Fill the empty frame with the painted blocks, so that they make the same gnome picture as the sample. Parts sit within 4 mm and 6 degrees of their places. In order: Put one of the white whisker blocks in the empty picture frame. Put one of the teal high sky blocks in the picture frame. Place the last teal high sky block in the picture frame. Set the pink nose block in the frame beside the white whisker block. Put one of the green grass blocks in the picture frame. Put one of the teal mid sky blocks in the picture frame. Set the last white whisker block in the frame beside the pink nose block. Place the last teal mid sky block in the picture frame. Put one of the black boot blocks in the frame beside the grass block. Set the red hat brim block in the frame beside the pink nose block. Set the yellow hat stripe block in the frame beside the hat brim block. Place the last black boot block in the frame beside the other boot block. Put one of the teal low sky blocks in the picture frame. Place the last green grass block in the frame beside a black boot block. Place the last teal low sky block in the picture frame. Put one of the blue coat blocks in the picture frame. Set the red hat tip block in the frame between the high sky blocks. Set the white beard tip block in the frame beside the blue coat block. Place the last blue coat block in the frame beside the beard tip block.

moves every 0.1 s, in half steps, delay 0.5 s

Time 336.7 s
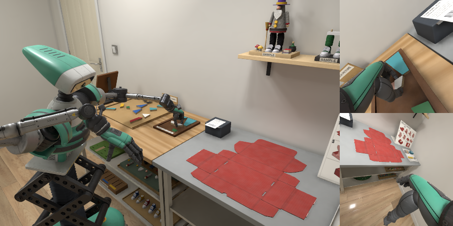C523 R455624444499600500600501495096t515488623i521606624m504606625r487607622l472604602e358578400 L511671617501600499430500429016t515474624i516432626m507455563r490459556l478458551e415625637

Lr500500502
Lr500500502l501501504
Lr500500502
hold
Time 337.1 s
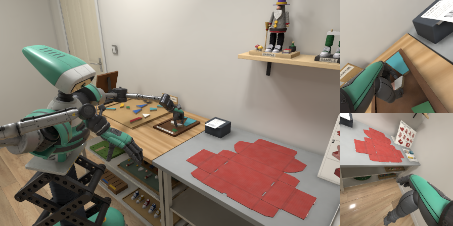C523 R455623444499600500600501495096t515488623i521606624m504606625r487607622l472604602e358578400 L511671617501600499430500429018t515477624i515430626m507457570r490459562l478460554e415625637

L498496501t500502500i500498500
L498480501t500508500i500492500
L499460503500498500500t500509500i500491500
L489458519500494500500
L473470540500488500500
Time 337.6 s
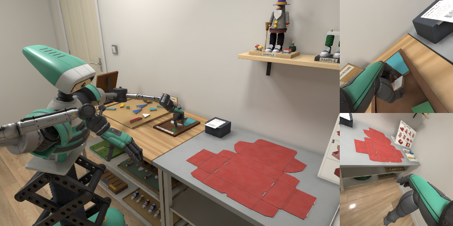C523 R455623444499600500600501495096t515488623i521606624m504606625r487607622l472604602e358578400 L511671617501600499430500429019t515477624i516430626m507457574r490460566l479461559e415625637

L453480571500478500500
L439482596501472502500
L431484607501468502500
L430488610501468502500
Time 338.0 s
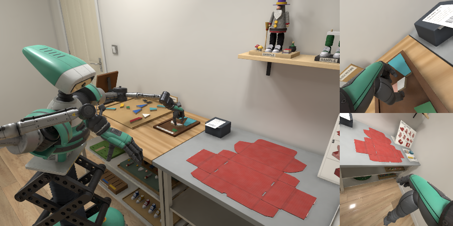C523 R455624444499600500600501495096t515488623i521606624m504606625r487607622l472604602e358578400 L510665618501600499431500428031t515485624i516421626m507457574r490460566l479461559e415623637

L427492609501468502500
L428496610501468502500
L428498610501468502500
L428500610501468502500
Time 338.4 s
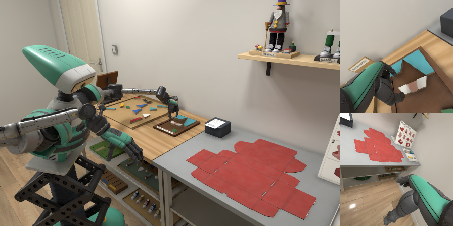C523 R455623444499600500600501495096t515488623i521606624m504606625r487607622l472604602e358578400 L499662635501600499444500417033t515486624i516420626m507456574r490460566l479461559e404618644

L430504610500468500500
L429508608501470502500
L432512604501472502500e465480502
L434514596501474502500
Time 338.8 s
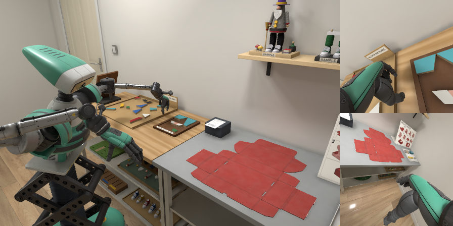C523 R455623444499600500600501495096t515488623i521606624m504606625r487607622l472604602e358578400 L485661657501600499464500407033t515486624i516420626m507456574r490460566l479461559e391609648

L452514574502480499500
L466512548503486501500
L484508522
L495502507
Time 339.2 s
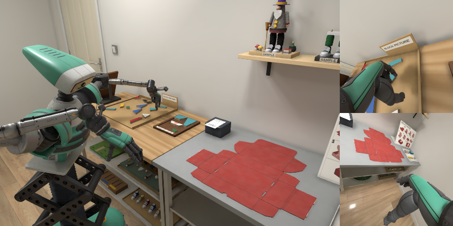C523 R455623444499600500600501495096t515488623i521606624m504606625r487607622l472604602e358578400 L472662677500600500483499402033t515486624i516420626m507456574r490460566l479461559e384604649

L500498500500500500500
L500498500
hold
L500506500
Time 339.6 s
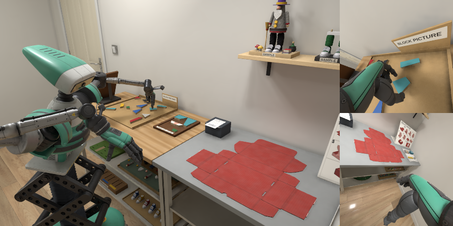C523 R455623444499600500600501495096t515488623i521606624m504606625r487607622l472604602e358578400 L463665690500600500495500400033t515486624i516420626m507456574r490460566l479461559e380601649

L502518499
L503526496
L501526497
L499520498
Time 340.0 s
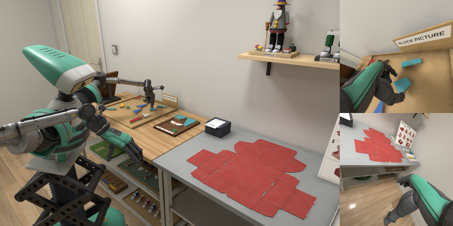C523 R455623444499600500600501495096t515488623i521606624m504606625r487607622l472604602e358578400 L463665690500600500495500400033t515486624i516420626m507456574r490460566l479461559e380601649

L500512500
L500506500
hold
hold
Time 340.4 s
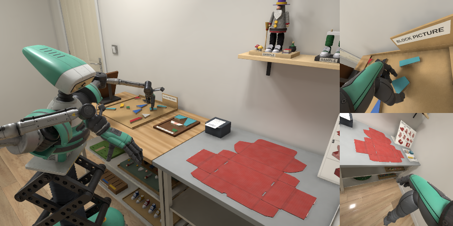C523 R455624444499600500600501495096t515488623i521606624m504606625r487607622l472604602e358578400 L464669690500600500496500400033t515486624i516420626m507456574r490460566l479461559e380602649

hold
Lt500494500i499505500
Lt500488500i499511500
Lt500497500i500503500
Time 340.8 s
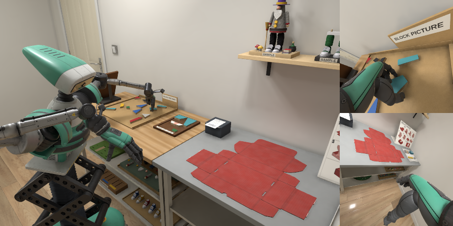C523 R455623444499600500600501495096t515488623i521606624m504606625r487607622l472604602e358578400 L464671690500600500496500400033t515486624i516420626m507456574r490460566l479461559e381603649

Lt500492499i501507499m500500499r500500499l500500499
Lt501490498i502509498m500500497r500500497l500500497
Lt501489498i501510498l501500497
L500490500i501510498m500500497r500500497
L500474500m500500497r500500497l501499498
L504466496500508500500i501510498m500500497l500500498
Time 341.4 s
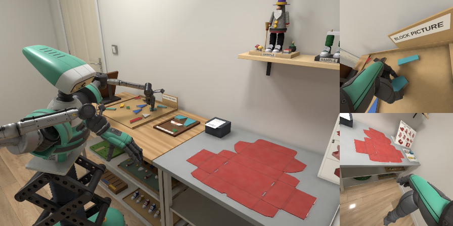C523 R455623444499600500600501495096t515488623i521606624m504606625r487607622l472604602e358578400 L464671690500600500495500400023t515479624i515426626m507456574r490460566l479461559e381602649

L514470484500526500500t501490498m500500497r500500497l500500498
L521480471500544500500m500500497r500500497l500500498
L528484463498556501500t501489498i501511498m500500497l500499498
L531486460498564501500m500500497r500499498l500499498
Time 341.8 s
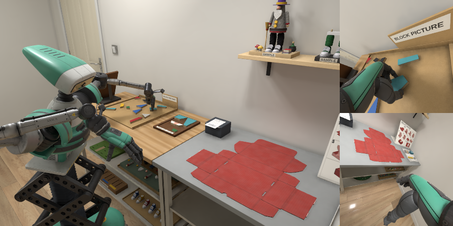C523 R455623444499600500600501495096t515488623i521606624m504606625r487607622l472604602e358578400 L464670690500600500495500400021t515478624i515428625m507456570r490460562l479461556e381602649

L535488458497566499500
L534490456499566498500m500499498r500499498l500499499
L534492456499566498500
L534494456500566500500
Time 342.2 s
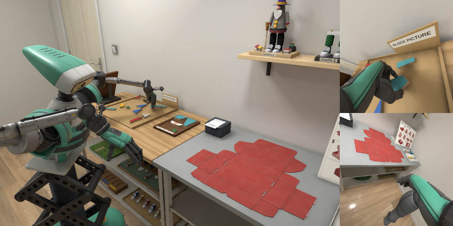C523 R455623444499600500600501495096t515488623i521606624m504606625r487607622l472604602e358578400 L467665686500600500475500403021t515478624i515428625m507456566r490460559l479460553e377599648

L534494456498566501500r499498499l500499499
L536494455498568501500
L536496455497568499500
L536498455499566498500
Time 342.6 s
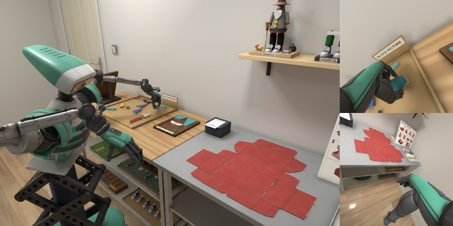C523 R455623444499600500600501495096t515488623i521606624m504606625r487607622l472604602e358578400 L474663677500600500435500424021t515478624i515428625m507456563r490459557l478459552e374597648

L534498456500566500500
L534500456500568500500
L536500455500568500500
L536504452500568500500
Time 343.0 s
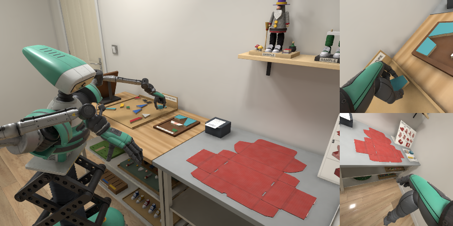C523 R455623444499600500600501495096t515488623i521606624m504606625r487607622l472604602e358578400 L479662670499600500410499456021t515478624i515428625m507455563r490458556l478458551e375598648

L536504452498566501500
L536506452498566501500
L536506452500566500500
L536508452500566500500
